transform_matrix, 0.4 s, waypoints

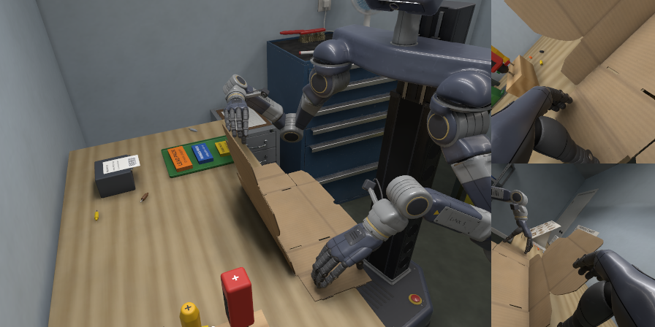R 398 -250 959, 34 57 -75, 38 65 66, 96, tips 15 -11 123, 21 103 125, 4 98 126, -13 97 123, -28 97 106. L 450 219 824, 3 -1 -100, -92 40 -3, 96, tips 22 6 125, 21 -106 124, 1 -106 125, -13 -107 122, -28 -104 102. Base. Camera 902 572 1480, -44 -72 -54, -83 55 -6
right matrix: -0.861 0.381 0.337 0.398 0.508 0.649 0.567 -0.250 -0.003 0.659 -0.752 0.959; gripper: 0.096; thumb: 0.015 -0.011 0.123; index: 0.021 0.103 0.125; middle: 0.004 0.098 0.126; ring: -0.013 0.097 0.123; little: -0.028 0.097 0.106
left matrix: -0.395 -0.918 0.026 0.450 -0.918 0.395 -0.006 0.219 -0.005 -0.026 -1.000 0.824; gripper: 0.096; thumb: 0.022 0.006 0.125; index: 0.021 -0.106 0.124; middle: 0.001 -0.106 0.125; ring: -0.013 -0.107 0.122; little: -0.028 -0.104 0.102
base: 0.000 0.000 0.000

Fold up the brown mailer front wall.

right matrix: -0.862 0.383 0.332 0.397 0.507 0.652 0.564 -0.249 -0.001 0.655 -0.756 0.958; thumb: 0.016 -0.013 0.123; index: 0.021 0.107 0.124; middle: 0.004 0.106 0.125; ring: -0.013 0.106 0.121; little: -0.028 0.104 0.102
left matrix: -0.388 -0.921 0.029 0.449 -0.922 0.388 -0.009 0.218 -0.003 -0.030 -1.000 0.838; thumb: 0.016 0.011 0.123; middle: 0.004 -0.106 0.125
